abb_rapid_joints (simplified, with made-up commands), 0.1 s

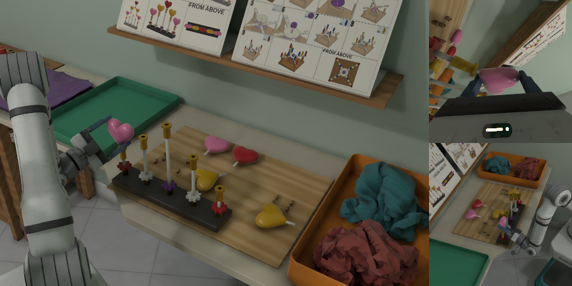R joints -70 36 132 65 -99 37, 403 368 963, 97 5 24, -21 66 72, 82. Torso joints 391. Base. Camera -91 -639 1685, 54 62 -57, 77 -64 2
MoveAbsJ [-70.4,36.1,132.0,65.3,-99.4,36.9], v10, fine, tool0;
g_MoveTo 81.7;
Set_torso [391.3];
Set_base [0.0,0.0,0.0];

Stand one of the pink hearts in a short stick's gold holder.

g_MoveTo 109.7;
Set_base [0.1,0.0,0.0];
